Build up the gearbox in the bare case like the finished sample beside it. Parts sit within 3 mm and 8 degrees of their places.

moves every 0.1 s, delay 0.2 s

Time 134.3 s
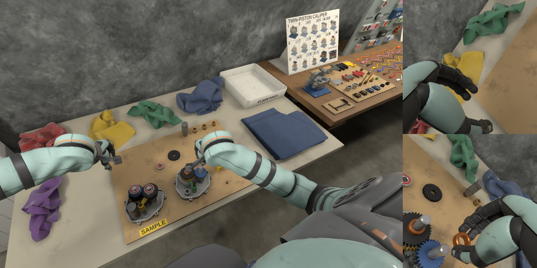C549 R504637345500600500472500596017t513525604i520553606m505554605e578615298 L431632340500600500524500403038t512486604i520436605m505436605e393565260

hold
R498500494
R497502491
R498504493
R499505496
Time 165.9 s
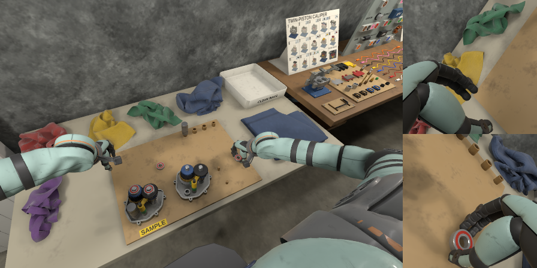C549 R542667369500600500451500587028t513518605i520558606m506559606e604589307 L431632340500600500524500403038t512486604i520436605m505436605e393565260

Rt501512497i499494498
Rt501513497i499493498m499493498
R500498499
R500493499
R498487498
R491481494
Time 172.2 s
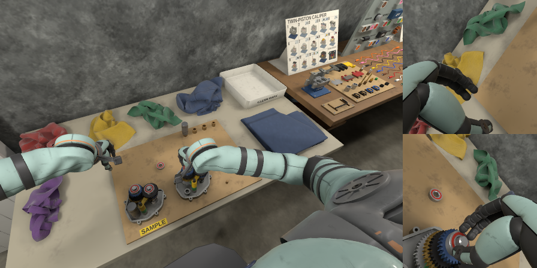C549 R491644344500600501453499588018t512524604i520556605m505553604e577606315 L431632340500600501524501403038t512486604i520436605m505436605e393566262

Rt501495501
R502511499t501493501i500502500m500510504 L501499502
R502506499t501492502m501511505 L505498504
R502499500t501490502i499503500m501514505 L510498507
R503490503t501485501i499505500m501518504 L520505512
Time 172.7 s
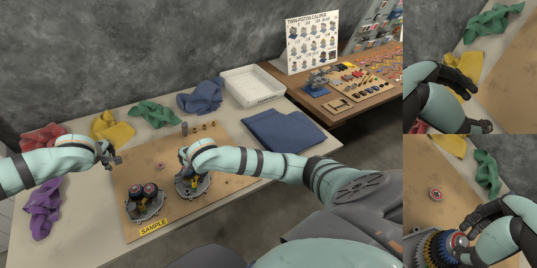C549 R491644343500600500452500588019t512524604i521557605m505554603e577606315 L431632341500600500524500403038t512486604i520436605m505436605e393566262

R504482508t500494500m501517503 L531514516
R508481519500501500500t500500499m500502499e505485512 L536520518e535515522
R513484532500502500500t500504499m500494498e508481515 L537525518
R516486541500503500500m499492498e509480514 L537528519
R517488545500504500500 L536530519
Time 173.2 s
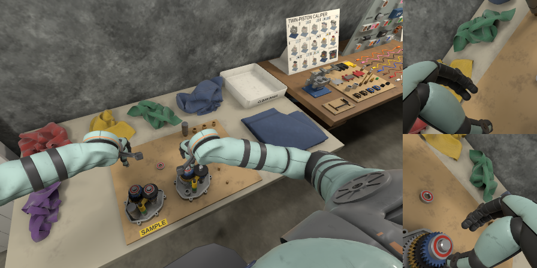C549 R494637349500600500454500589040t513514605i520563605m506569607e579600318 L446640348500600500524500403038t512486604i520436605m505436605e409572271

R518490547501504500500m500498499 L532530516
R518491548501504500500 L526529513
R517492547500504500500 L516520508
R517492547501504500500 L507512503
R517493547501504500500 L503506500
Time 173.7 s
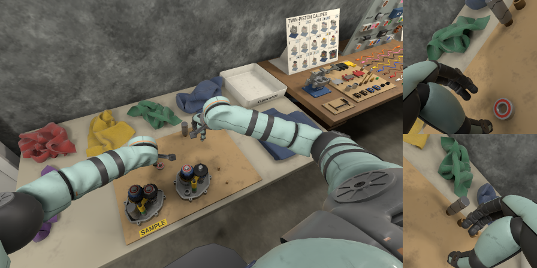C549 R504632376500600499460501592034t513516604i520563605m506563605e581591324 L463656358500600500524500403038t512486604i520436605m505436605e433583276

R518494547501505500500 L501502498
R518496547501505500500 L500500498
R518497546501504500500
R517499544501503500500
R514501538501502499500
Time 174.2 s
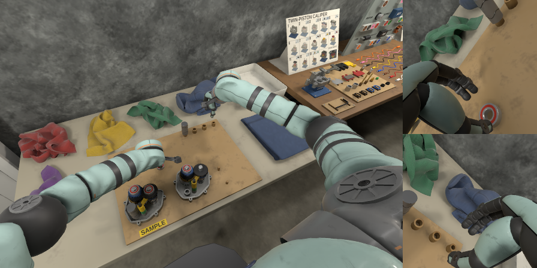C549 R514630403500600499468501595034t513516604i520563605m506563605e575585331 L464659358500600500524500403038t512486604i520436605m505436605e436584276

R509503525501502499500
R504504512
R502502504
R500500501
hold
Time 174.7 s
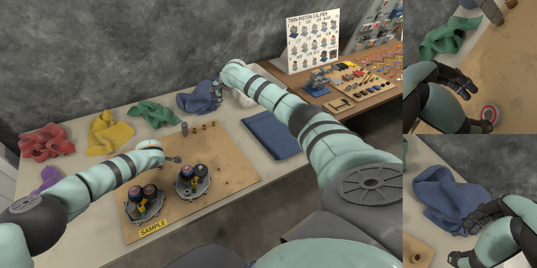C549 R520632419500600499471501596034t513516604i520563605m506563605e566582334 L464659358500600500524500403038t512486604i520436605m505436605e436584276

hold
hold
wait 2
R500498497 L499498498
hold
R499498498 L499498498
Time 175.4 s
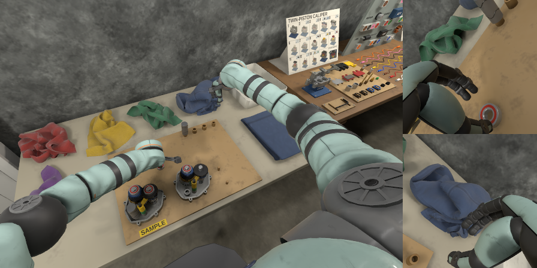C549 R520632419500600500471500596034t513516604i520563605m506563605e566582334 L464659358500600500524500403038t512486604i520436605m505436605e436584276

hold
hold
L499502497
L499506497t500497500i500503500m500502500
L498511497t500495500i500505500m500505500
L498515498i500505500
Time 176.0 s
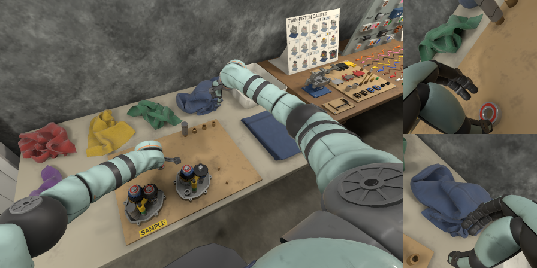C549 R520632419500600500471500596034t513516604i520563605m506563605e566582334 L463661358500600500524500403037t512486604i520436605m505436605e437585276

L499513498t500496500i500505500m500505500
L500508498t500496500i500505500m500505500
L499502498t500501500i500503500
Lt501497500i500501500m500500499
Lt501492499i499503499m500502499
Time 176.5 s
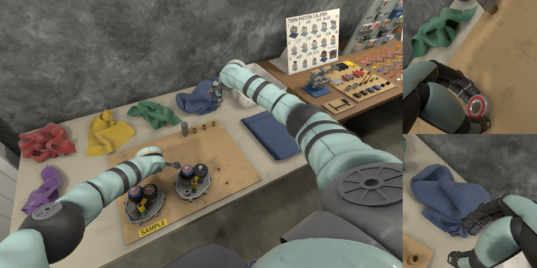C549 R520632419500600500471500596034t513516604i520563605m506563605e566582334 L463667358500600500524500403027t512482604i520442606m505442605e442588275

Lt502487497i499505498m500503498
Lm500504499
Lt501487497i499506499m500505499
L500498498
L500494498
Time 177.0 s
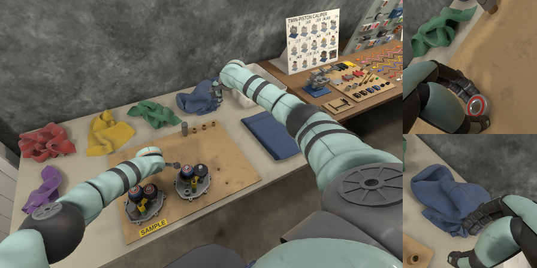C549 R520632419500600500471500596034t513516604i520563605m506563605e566582334 L463667358500600500524500403025t513481604i520443605m505442605e442588275

L501487498
L508475496e483487505
L516466492e481483507
L524464488e487484506
L531464486
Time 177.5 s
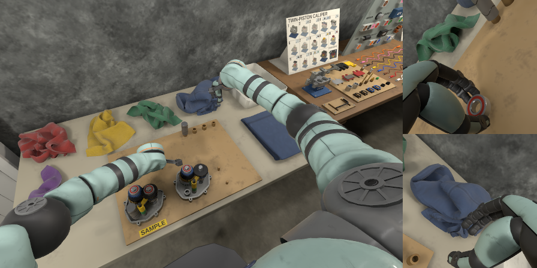C549 R520632419500600500471500596034t513516604i520563605m506563605e566582334 L467658357500600501524501403025t513480604i520442606m505442605e435583276

L535465486499501500500
R500498498 L537467485
L538470484500501500500e513487507
L539473484e517480509
L536480486e521483508
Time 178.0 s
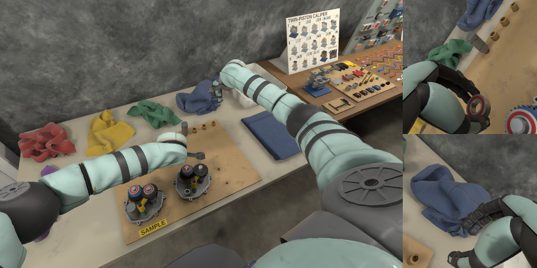C549 R520632419500600500471500596034t513516604i520563605m506563605e566582334 L486640349500600500522500403025t513480604i520442606m505442605e436576280

L530488487e520492504
L520496491
L510502495
L503503497500501499500
L500501498
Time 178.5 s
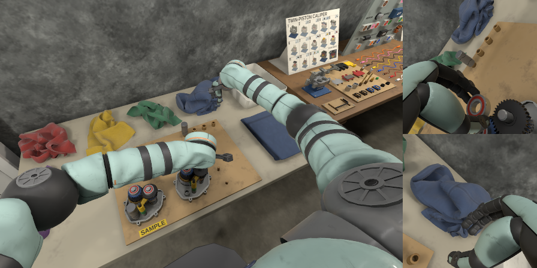C549 R519633419500600500471500596034t513516604i520563605m506563605e565582334 L500636344499600500522500403025t513480604i520442606m505442605e444572282

hold
hold
hold
L504501495
L507504493
L505506494
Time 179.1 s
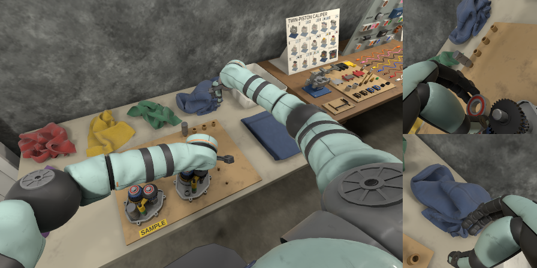C549 R519633419500600500471500596034t513516604i520563605m506563605e566582334 L501637344500600500521500402025t513480604i520442606m505442605e445573281

L502507496
L501508497
L500507498
L499504498
Lt500491499i500505499m500504499
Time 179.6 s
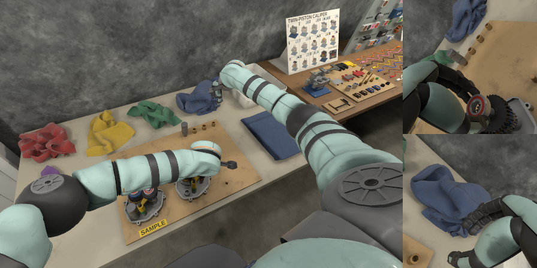C549 R519633419500600500471500596034t513516604i520563605m506563605e566582334 L503641342500600500521500402025t513480604i520442606m505442605e447576281

L500502498t500497500i500502500m500501500
Lt500501500i500499500m500499500
Lt500501500i499498500m500498500
Lt500502500i499498500m500498500
Lt500502500i500497500m500498500
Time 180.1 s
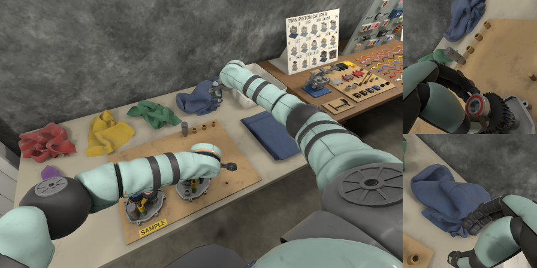C549 R519633419500600500471500596034t513516604i520563605m506563605e566582334 L503643342500600500522500402028t512482604i520441606m505441605e447576280

Lt500503500m500498500
L499497498t500501500i500497500m500498500
L499494498
L499490499t501496500i500504500m500503500
L500490499t501494500i500506500m500505500
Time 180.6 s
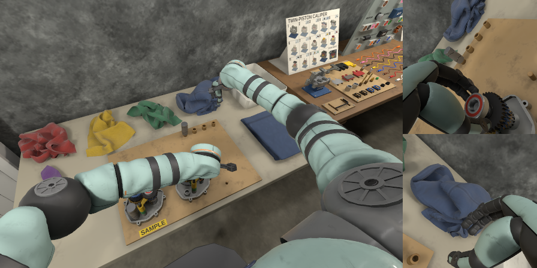C549 R519632419500600500471500596034t513516604i520563605m506563605e566582334 L503642342500600500521500402034t512484604i520437606m505438605e447576280

L500492498i500506500m500505500
L500494498t500496500i500504500m500504500
Lt500497499i500503499m500502499
Lt500499500i500501500m500502500
L499499498t500498500i500502500m500501500
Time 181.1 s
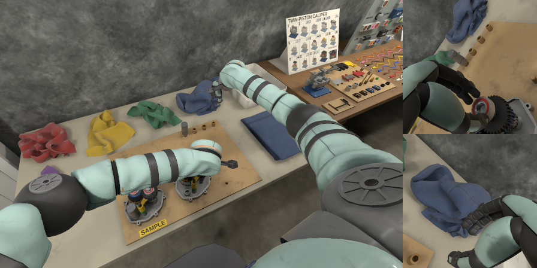C549 R519633419500600500471500596034t513516604i520563605m506563605e566582334 L503639342500600500521500402020t513477604i520445605m505444605e446574281

L499500498t500495499i500503499m500503499
L500501498t500500501i501500500m501500500
L500502499t500501500i500499500m500499500
L499504499i500497501
L499507498
L499508498t500503501m500499501
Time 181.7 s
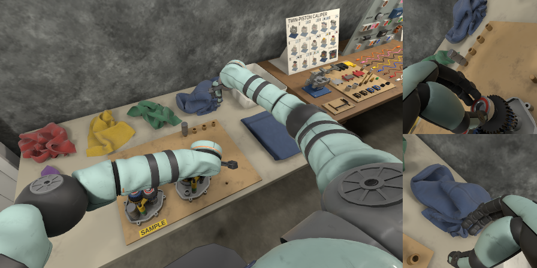C549 R519632419500600500471500596034t513516604i520563605m506563605e566582334 L503640342500600500521500402016t513475604i520447605m505446604e447575281

L499510499i501497500m500499501
L499512499t499504501
L499513499t499505502i501496501m500498502
L499512499
L500512499
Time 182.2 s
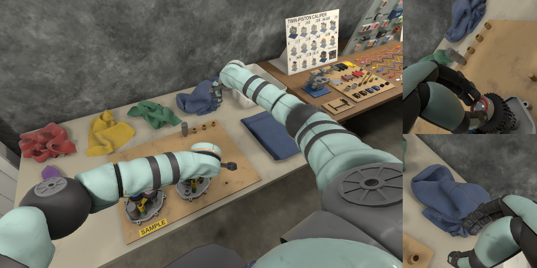C549 R519632419500600500471500596034t513516604i520563605m506563605e565583335 L503643343500600501521500402016t513475604i520446604m505446604e448577281

L500513498t500506501i501495501m501497502
Lm501496502
L499513498i501494502
Lt500506501i501493502
Lt500507501m501495503
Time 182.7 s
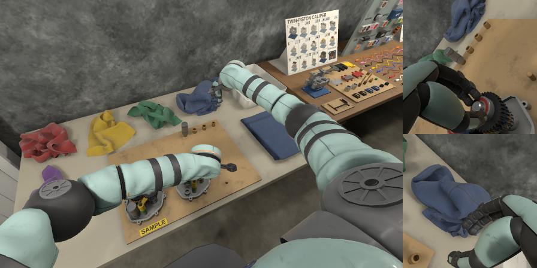C549 R520632420500600500471500596034t513516604i520563605m506563605e565583336 L503644344500600501521501402016t513475604i520447604m505446604e449578281

hold
L498509497i501492502
L498506497e500500501
L499504497i500493502m500495503
L499502497t500498500m500496503
L499501497t500496500
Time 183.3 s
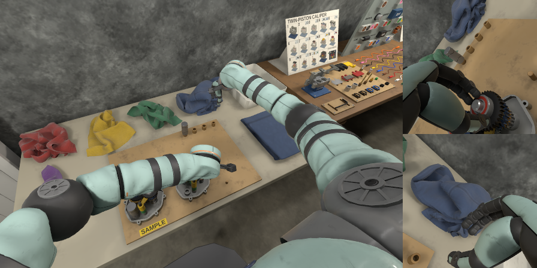C549 R520632420500600500471500596034t513516604i520563605m506563605e565582335 L503643343500600501521501402024t513481605i520444605m506444605e447576281

L500500497i500502500
L500500498t500497499i500505499
Li500505499m500497502
Li500503499
Lm500498501
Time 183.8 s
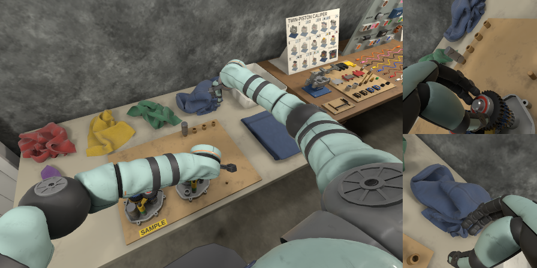C549 R519632419500600500471500596034t513516604i520563605m506563605e566582335 L503643342500600501521501402021t513477605i520442606m506443606e447576281

R499498498 L499500498t500503500i500498500m500495501
R496495497 L499494498t500509500i500492500m500488500
R492493494 L498488497t500514500i500487500m500481499
R481495488 L491483490500501500500t500517500i500483500m500483498
R471499482 L483480482500504500500t500516500i500485500m500488499
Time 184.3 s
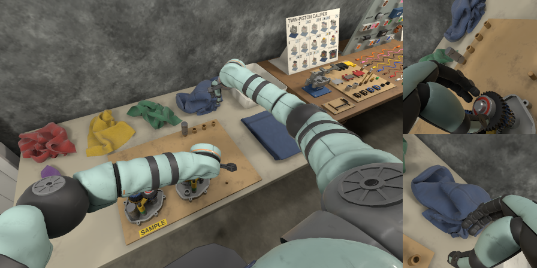C549 R518631418500600500471500596034t513516604i520563605m506563605e566582334 L502641342500600500521500402036t513484604i520437606m506433606e446575281

R464504478 L474478473500507500500m500495500
R460509476 L467479467500509500500e449484495
R459512476 L463480464499511500500t500502500
R461514477 L463482462499512500500
R466516480 L464483462499513501500
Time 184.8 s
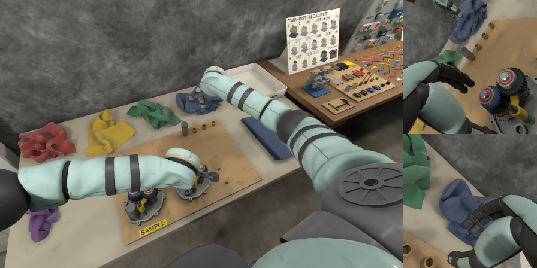C549 R498635407500600500471500596034t513516604i520563605m506563605e559588333 L488630327500600501507501400065t513500604i520422606m506422606e421568278

R472516483 L464484462499513501500
R483512488 L463486462499513500500e453482470
R492509493 L463488462499513500500
R497504497 L465491463499511501500
R499501498 L468494467499509501500
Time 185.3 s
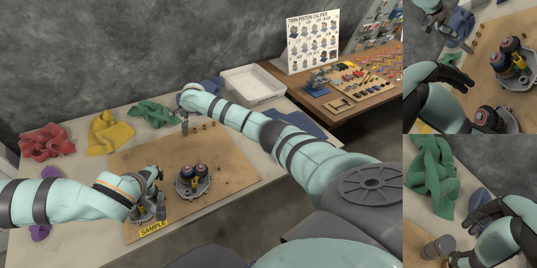C549 R486644400500600500471500596034t513516604i520563605m506563605e551592331 L468622307500600501483501402065t513500605i520422606m506422606e394560263

L478498477499506500500
L488502487
L495502494
L499501497500501500500
hold
